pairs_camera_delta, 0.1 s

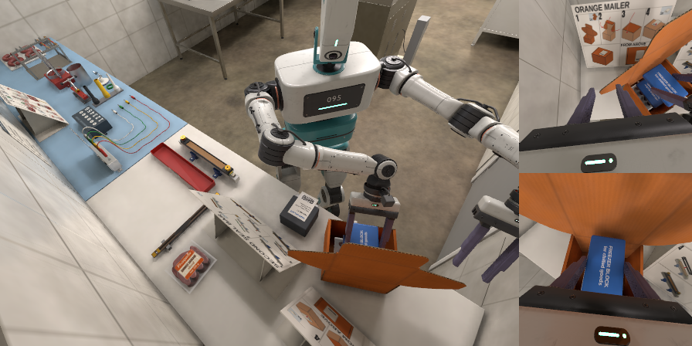R 328 225 779, -4 94 34, -97 -12 22, 90. L 505 226 590, -26 86 43, -78 -45 43, 50. Base. Camera 975, -11 -58 -81

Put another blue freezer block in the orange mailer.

R: position x=+1 y=+4 z=+5 rotation rx=-0.1 ry=+0.0 rz=+0.0 grip=-10 | L: position x=+0 y=+0 z=+0 | base forward=+0 left=+0 turn_left=+0.0
